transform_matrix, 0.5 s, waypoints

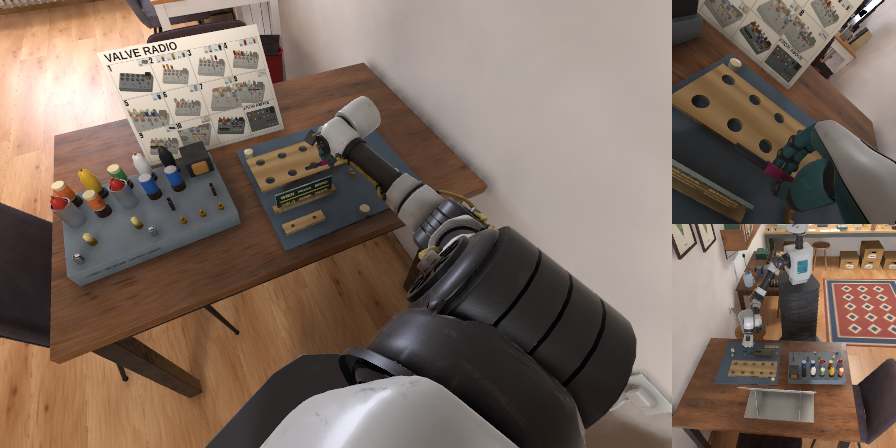R 494 -555 83, 0 0 -100, 93 -36 0, 8, tips 15 36 124, 23 59 125, 6 59 125, -10 41 58, -21 40 52. Base. Head -49 53. Camera 55 -62 698, 37 -45 -81, -75 -66 2
matrix: 0.364 0.931 0.001 0.494 0.931 -0.364 0.000 -0.555 0.000 0.001 -1.000 0.083; gripper: 0.008; thumb: 0.015 0.036 0.124; index: 0.023 0.059 0.125; middle: 0.006 0.059 0.125; ring: -0.010 0.041 0.058; little: -0.021 0.040 0.052
base: 0.000 0.000 0.000
head: -0.852 0.918

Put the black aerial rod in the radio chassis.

matrix: 0.356 0.934 0.000 0.559 0.934 -0.356 0.001 -0.441 0.001 0.000 -1.000 0.103; gripper: 0.000; thumb: 0.017 0.056 0.117; index: 0.022 0.049 0.121; middle: 0.006 0.049 0.121; ring: -0.010 0.042 0.056; little: -0.021 0.041 0.051
head: -0.853 0.916
